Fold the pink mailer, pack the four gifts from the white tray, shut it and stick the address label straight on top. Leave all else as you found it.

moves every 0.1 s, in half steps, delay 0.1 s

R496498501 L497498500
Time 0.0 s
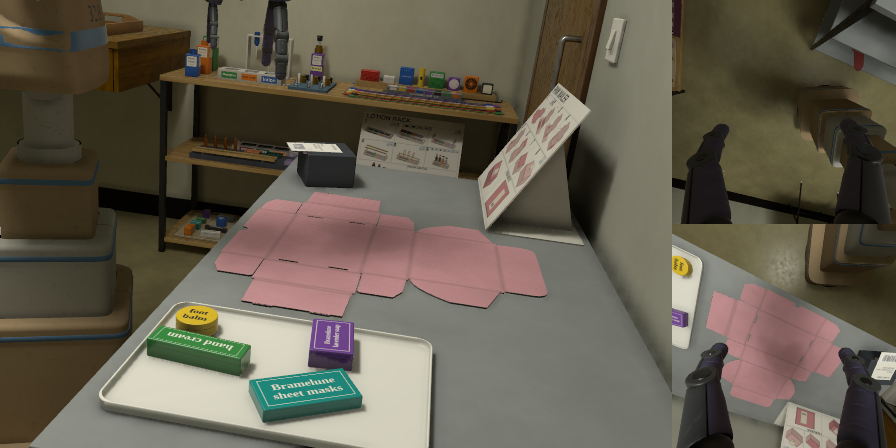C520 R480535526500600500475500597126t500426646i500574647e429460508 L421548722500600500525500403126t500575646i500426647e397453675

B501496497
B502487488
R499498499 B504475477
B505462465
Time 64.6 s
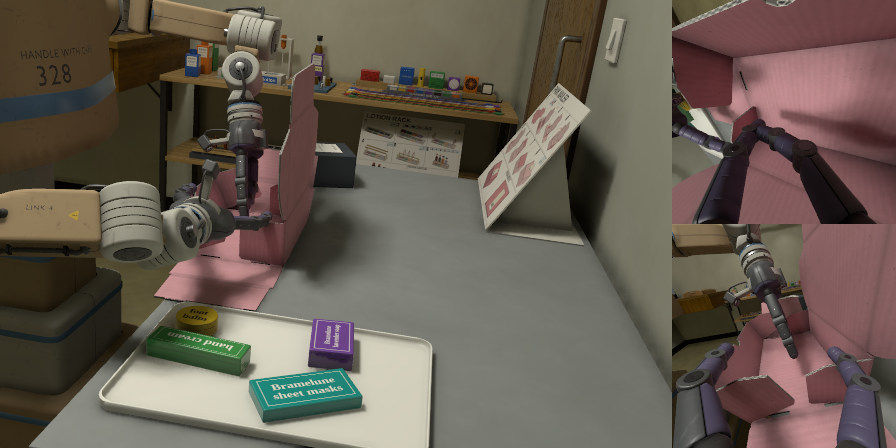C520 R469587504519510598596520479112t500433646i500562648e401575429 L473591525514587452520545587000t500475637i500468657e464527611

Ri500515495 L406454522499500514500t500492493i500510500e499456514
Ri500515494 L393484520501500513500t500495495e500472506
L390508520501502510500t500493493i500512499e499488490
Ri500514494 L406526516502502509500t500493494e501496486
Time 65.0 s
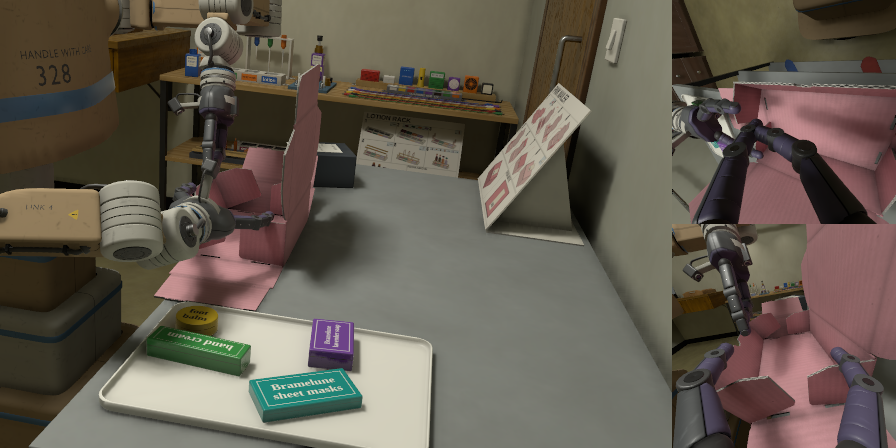C520 R469587504519510598596519479116t500433646i500565647e401575429 L453583529507587452516547587000t500475637i500466657e464521612

Ri500514495 L450554511t500492494e502524493
L490570504t500494495i500512499e501546501
L524546500500500503500t500494495i500511499e501536516
Ri500512496 L541514497t500495496i500512498
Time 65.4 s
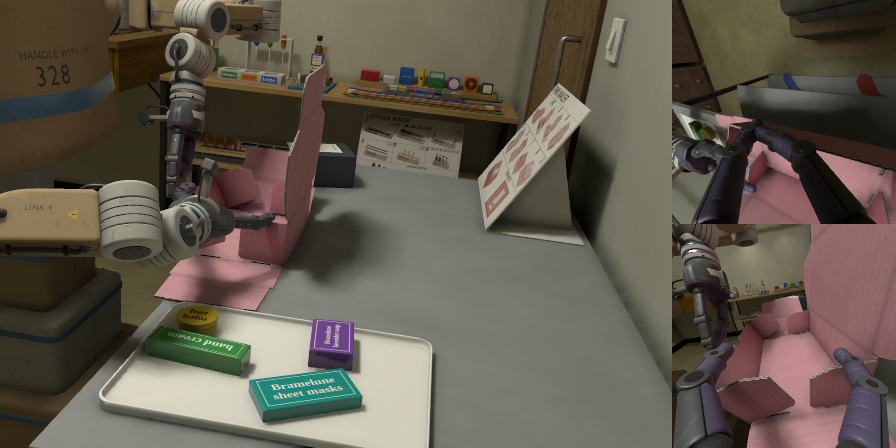C520 R469587504519510598596518479118t500433646i500567646e401574429 L445594530504588453515546587000t500474637i500466657e464526611

L547498498t500494495i500512498
R497514500500500506500 L543496496t500494495i500511499
R499522501497500494500 L526498498t500493494i500511499
R499530501495500483500 Lt500492493
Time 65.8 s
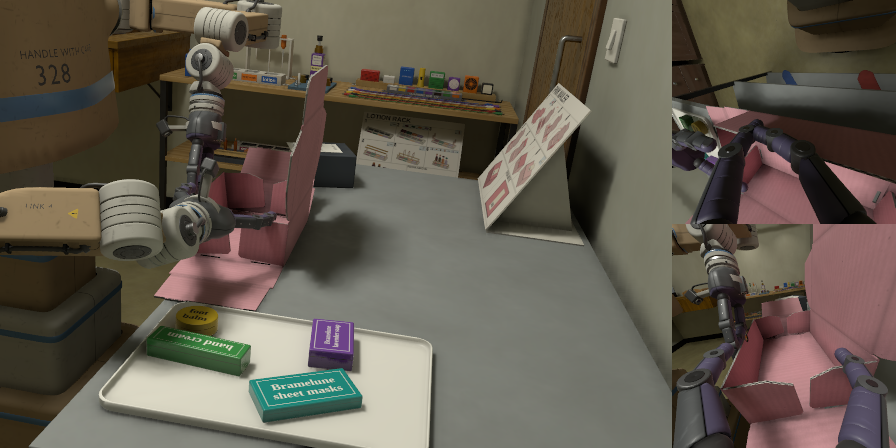C520 R469587504519510598596516479120t500433646i500569646e401575429 L454595529503588453515546587000t500473636i500466656e464527614

R499532501494502476500i500509497 Lt500491492
R499532499494502476500 Lt500488494i500512499
R500532500494500479500
R501530499494500481500i500504499 L491494508t500495495
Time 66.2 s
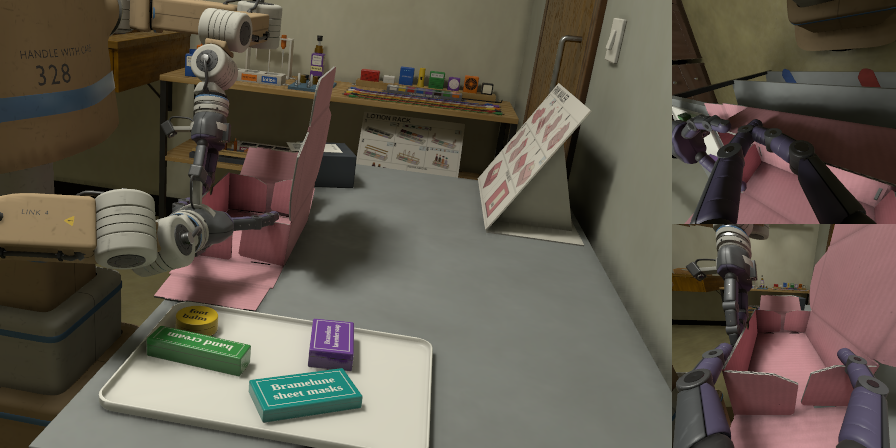C520 R469591504522510597597493479125t500431645i500573645e399575429 L454595529504588453515546587000t500470636i500464656e464527614

R503530500494500481500i500502500 L471484527t500499496
R503528500495502486500t500507502i500489504 L460474548t500500496
R503522500497502494500t500512503i500478506 L469470570
Rt500517504i500471507 L488470582i500513500
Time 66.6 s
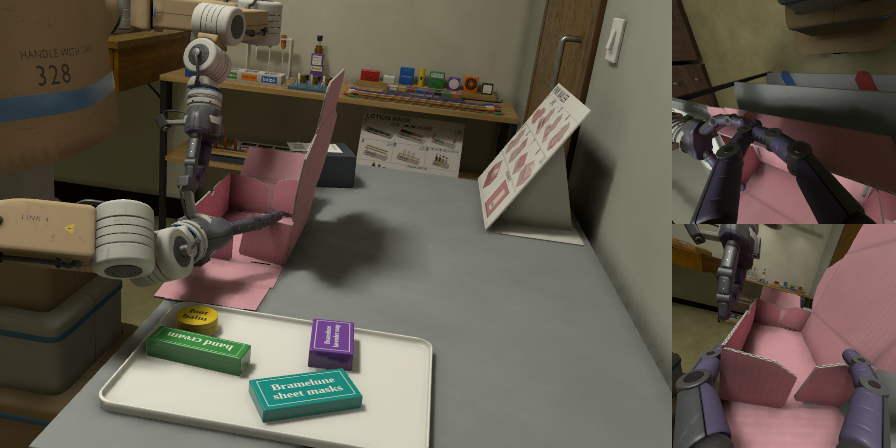C520 R469594504524510597595475479126t500430645i500574645e399575429 L449591536504588453515546587000t500473636i500466656e463524621

L498470589
Ri500482503 L498470586t500495495
L498470589t500495495
Rt500509501i500487502 L497474576i500511499
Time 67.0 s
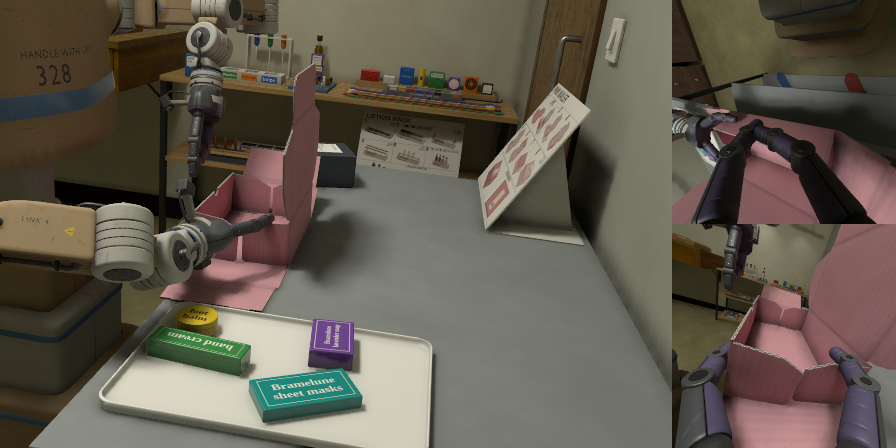C520 R470595504524510597595475479109t500436647i500562648e399575429 L449586553504588452515547587000t500474636i500466656e457521640

Rt500506501i500492502 L497484547t500495496
Rt500503500i500497501 Li500511499
Rt500501500i500499500 Li500511499
R499508501t500501500i500501500 Lt500494495
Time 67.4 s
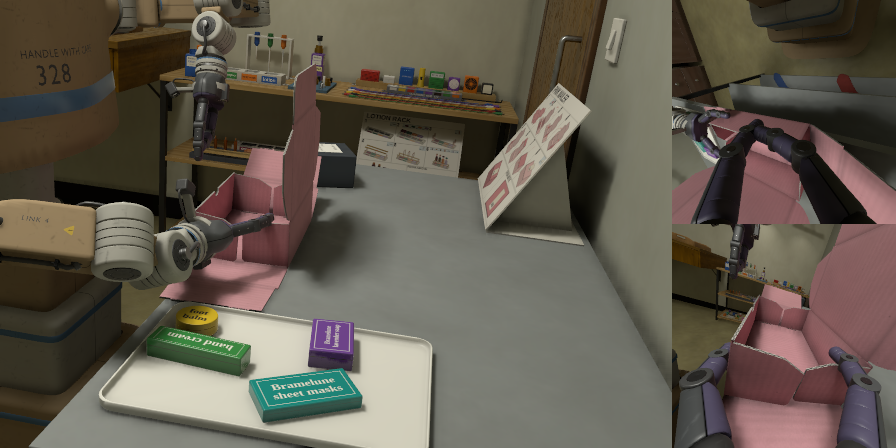C520 R470595504524510597595475479111t500435647i500563648e399575429 L448583561504588453515546587000t500474636i500467656e454520646

Rt500501500 Li500513499
Rt500503500i500497500 Lt500510506i500501501
Lt500539517i500479499
Lt500572519i500460492
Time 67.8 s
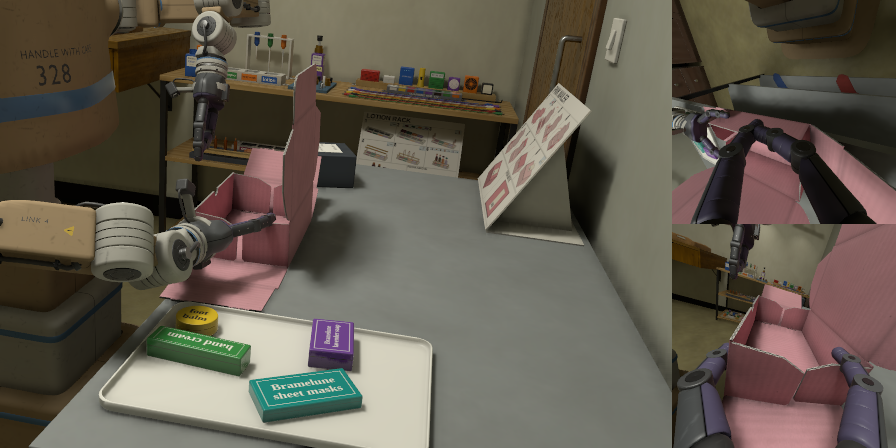C520 R469595504524510597595475479113t500435646i500565647e399576429 L448583561504588453515546587000t500478639i500466656e454520646

Lt500588504i500457488
Lt500570492i500471490
Lt500538489i500487495
Lt500513495
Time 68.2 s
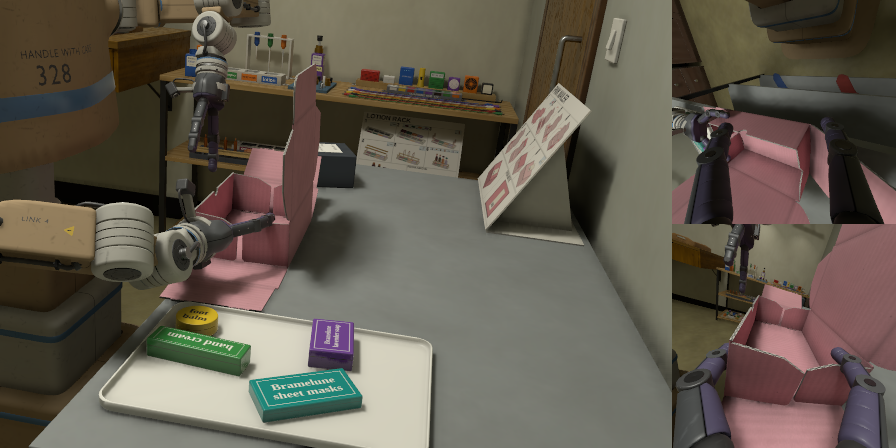C520 R469595504524510597595475479112t500435646i500564647e399576429 L448583561504588453515546587126t500571649i500424647e454520646

Li500501500
Ri500498501 L500500506497498500500t500491500i500511500
Rt500502501 L501506516490494507500t500486500i500514500
Ri500499500 L503514527483492511500
